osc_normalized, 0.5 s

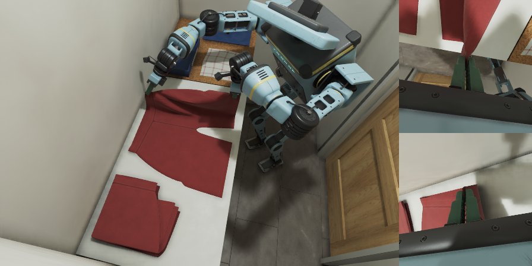R 784 -196 121, 58 2 -81, -53 -75 -40, 4. L 434 41 195, -6 -8 -99, -58 -81 10, 4. Base. Camera 876 654 1059, -21 -48 -85, -92 39 0

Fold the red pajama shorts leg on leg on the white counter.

[0.076, 0.111, 0.068, 0.063, -0.054, 0.001, 1.00, 0.203, 0.274, 0.108, -0.122, 0.103, -0.002, 1.00, 0.000, 0.000, 0.000]
